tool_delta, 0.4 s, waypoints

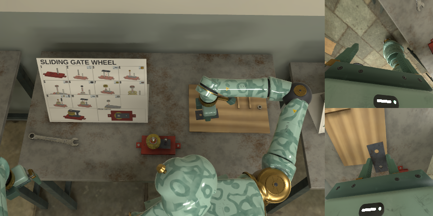R 174 1262 602, 8 100 1, 7 1 -100, 39. L -441 1081 252, 0 100 0, 84 0 54, 110. Base. Camera 2222, 0 90 44, 100 0 0

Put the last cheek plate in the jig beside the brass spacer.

R361555488499492509461 L500500500500500500500 B500500500
